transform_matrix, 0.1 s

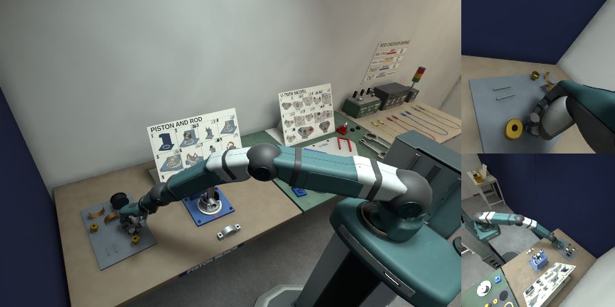R 619 -501 23, 14 9 -99, 55 -83 0, 12, tips 15 25 124, 16 61 125, 7 44 69. Base. Camera 690 140 856, -47 -64 -61, -85 52 10
matrix: 0.821 0.554 0.142 0.619 0.546 -0.833 0.093 -0.501 0.170 0.001 -0.985 0.023; gripper: 0.012; thumb: 0.015 0.025 0.124; index: 0.016 0.061 0.125; middle: 0.007 0.044 0.069
base: 0.000 0.000 0.000

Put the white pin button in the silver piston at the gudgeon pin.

matrix: 0.821 0.553 0.142 0.619 0.546 -0.833 0.091 -0.502 0.169 0.003 -0.986 0.021; gripper: 0.000; thumb: 0.016 0.037 0.122; index: 0.017 0.051 0.122; middle: 0.007 0.044 0.065
